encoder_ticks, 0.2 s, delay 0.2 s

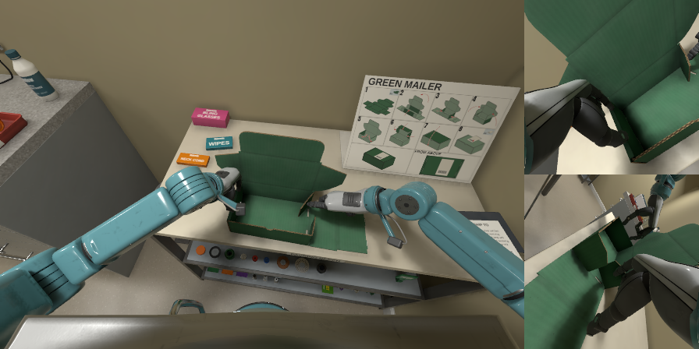R joints 9 45 -29 110 63 -49 -57, 403 -193 55, 32 3 -95, 21 97 10, 71, tips 15 -12 123, 16 104 124, 6 44 74. L joints 29 27 -53 116 13 -78 52, 419 72 94, -2 -11 -99, -98 18 0, 33, tips 15 -13 124, 16 -77 125, 7 -44 72. Torso joints 377. Base. Head 0 54. Camera 117 -1 623, 58 0 -81, 0 -100 0
2154,2557,1723,3300,2769,1493,1396,71,15,-12,123,16,104,124,6,44,74,2377,2360,1440,3373,2191,1158,2640,33,15,-13,124,16,-77,125,7,-44,72,377,0,0,2048,2047,2668

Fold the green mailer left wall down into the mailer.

2195,2522,1704,3272,2751,1475,1405,73,15,-12,123,16,106,123,6,43,75,2365,2363,1434,3362,2176,1180,2644,32,15,-14,124,15,-79,125,7,-44,73,377,0,0,2048,2047,2667
